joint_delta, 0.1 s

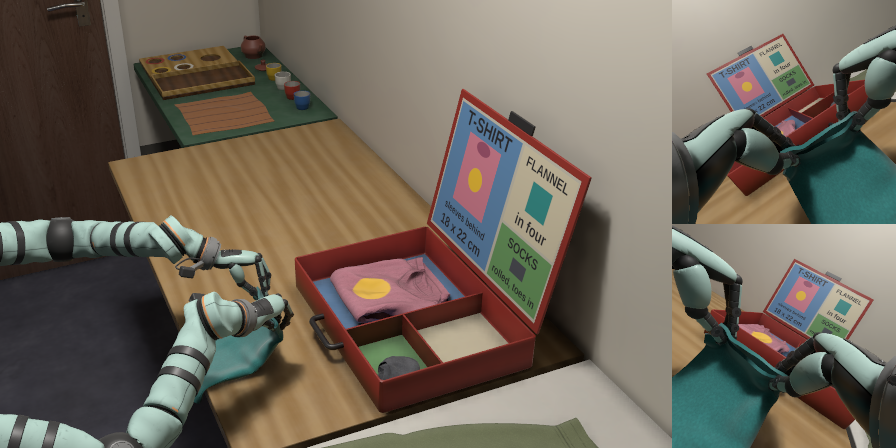R joints 76 38 -41 84 49 -60 72, 731 -51 882, 33 38 -86, 92 7 38, 0, tips 12 29 105, 18 41 105, 4 42 106. L joints 78 38 -43 83 48 -60 75, 734 41 891, 34 -37 -86, -92 7 -39, 0, tips 13 -28 105, 18 -41 105, 3 -38 105. Torso joints 124. Base. Camera 352 -1330 1882, 31 80 -51, 93 -38 -2

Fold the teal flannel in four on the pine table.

R519485492443533513467500t507542475i495474483m501485491 L521485491437541512461500t506460476i495526483m502513491 B500500500
